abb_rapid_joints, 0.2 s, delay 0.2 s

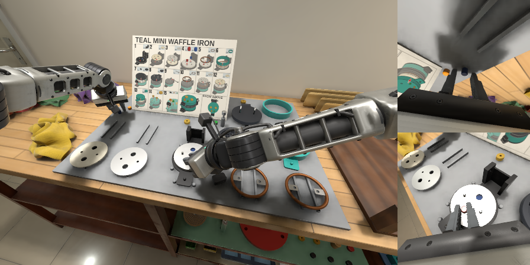R joints 94 29 -114 123 35 -44 -109, 414 32 45, 46 54 -71, 76 -65 0, 14. L joints 93 30 -118 44 94 -51 39, 687 357 32, 44 16 -88, -34 94 0, 32. Torso joints 399. Base. Head 1 42. Camera 124 2 409, 74 1 -67, 2 -100 0
T_ROB_R: MoveAbsJ [94.3,28.9,-113.8,122.6,35.4,-44.4,-108.7], vmax, fine, tool0;
T_ROB_R: g_MoveTo 13.8;
T_ROB_L: MoveAbsJ [93.1,29.7,-117.9,43.6,93.8,-51.1,38.7], vmax, fine, tool0;
T_ROB_L: g_MoveTo 32.1;
Set_torso [399.5];
Set_base [0.0,0.0,0.0];
Set_head [1.1,42.0];

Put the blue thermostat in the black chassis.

T_ROB_R: MoveAbsJ [94.4,28.9,-113.8,122.6,35.5,-44.4,-108.7], vmax, fine, tool0;
T_ROB_R: g_MoveTo 25.8;
T_ROB_L: g_MoveTo 10.1;
Set_base [-0.2,0.0,0.0];
